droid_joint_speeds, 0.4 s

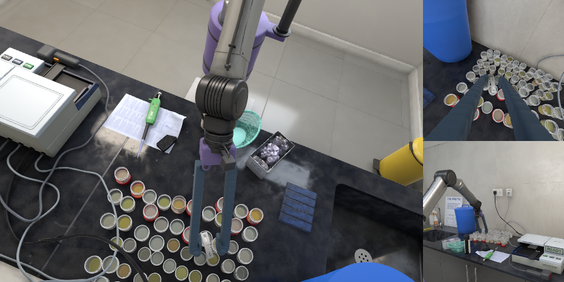R joints -9 41 85 27 21 -39, 1020 221 78, 53 25 -81, 42 -91 0, 42. Torso joints 75. Camera 1156 162 828, -51 -5 -86, -35 93 15

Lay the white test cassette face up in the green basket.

[0.00, 0.01, 0.00, 0.01, -0.01, -0.01, 0.78, 0.000]
